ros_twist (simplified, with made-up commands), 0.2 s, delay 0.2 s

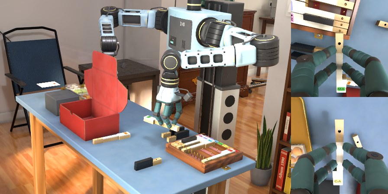R 403 -119 71, 0 0 -100, -23 97 0, 8, tips 19 -11 131, 19 12 131, -19 12 131, -19 -11 131. L 361 374 98, 0 -1 -100, 92 39 0, 7, tips 19 11 131, 19 -12 131, -19 -12 130, -19 11 130. Base. Camera 975 1488 595, -41 -86 -31, -91 42 3

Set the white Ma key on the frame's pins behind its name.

right_twist: {linear: {x: 0.000, y: 0.000, z: 0.000}, angular: {x: 0.00, y: 0.00, z: 0.00}}
right_gripper: {position: 0.000}
right_thumb: {thumb_x: 0.000, thumb_y: 0.000, thumb_z: 0.000}
right_index: {index_x: 0.000, index_y: 0.000, index_z: 0.000}
right_middle: {middle_x: 0.000, middle_y: 0.000, middle_z: 0.000}
right_ring: {ring_x: 0.000, ring_y: 0.000, ring_z: 0.000}
left_twist: {linear: {x: -0.061, y: 0.104, z: -0.005}, angular: {x: -0.04, y: 0.00, z: -1.68}}
left_gripper: {position: 0.000}
left_thumb: {thumb_x: 0.000, thumb_y: 0.000, thumb_z: 0.000}
left_index: {index_x: 0.000, index_y: 0.000, index_z: 0.000}
left_middle: {middle_x: 0.000, middle_y: 0.000, middle_z: 0.000}
left_ring: {ring_x: 0.000, ring_y: 0.000, ring_z: 0.000}
cmd_vel: {linear: {x: 0.000, y: 0.000}, angular: {z: 0.00}}
